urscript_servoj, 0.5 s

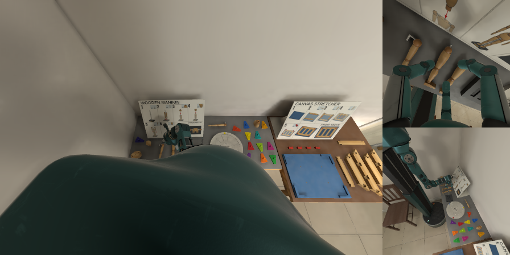R joints -35 2 91 39 -83 100, 311 248 855, 3 2 -100, 40 -92 0, 56, tips 0 -36 152, 31 18 152, -31 18 152. Torso joints 813. Base. Head 23 64. Camera 87 25 1687, 41 18 -90, 39 -92 0
servoj([-0.6172, 0.0367, 1.5839, 0.6839, -1.4536, 1.7386])
rq_move(159)
set_thumb([0.000, -0.036, 0.152])
set_index([0.031, 0.018, 0.152])
set_middle([-0.031, 0.018, 0.152])
set_torso([0.813])
set_base([0.000, 0.000, 0.0000])
set_head([0.4044, 1.1085])

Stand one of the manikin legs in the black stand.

servoj([-0.6338, 0.0605, 1.4035, 0.6903, -1.3140, 1.6637])
rq_move(163)
set_thumb([0.000, -0.034, 0.152])
set_index([0.029, 0.017, 0.152])
set_middle([-0.029, 0.017, 0.152])
set_base([0.000, 0.000, 0.0003])
